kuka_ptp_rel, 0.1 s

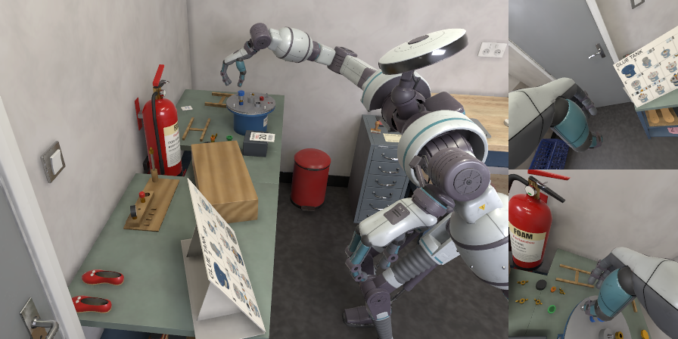R joints 72 84 -24 106 64 -83 45, 666 -619 298, 0 0 -100, 88 -48 0, 37, tips 21 29 153, 34 87 155, 9 87 154. L joints 6 68 73 127 79 -108 25, 417 593 383, 0 0 -100, -97 -26 0, 40, tips 21 -27 153, 30 -88 155, 6 -88 154. Torso joints 402. Base. Camera 721 1152 1006, -8 -83 -56, -100 7 3

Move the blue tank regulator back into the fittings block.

R: PTP_REL {A1 -1.94, A2 3.93, A3 -1.41, A4 -0.79, A5 2.73, A6 4.56, A7 -0.49}
R: GRIP(37.6)
L: GRIP(40.6)
